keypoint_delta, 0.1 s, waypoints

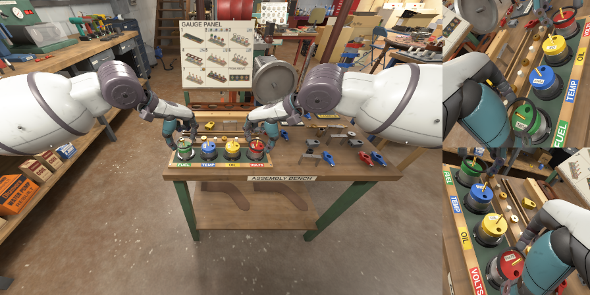R 127 372 425, 0 100 1, -70 -1 71, 38, tips 22 17 153, 21 94 154, 9 56 79. L -133 370 434, -1 100 0, -71 0 -71, 37, tips 22 -19 153, 21 -97 154, 9 -56 79. Base. Head 0 43. Camera 448, 0 68 73, 100 0 0

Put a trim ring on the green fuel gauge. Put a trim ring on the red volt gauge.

R500499500490501511511501490t500509499i501492499m500500500 L500500501512500510489500488t501491499i501508499m500501501 B500500500 E503502
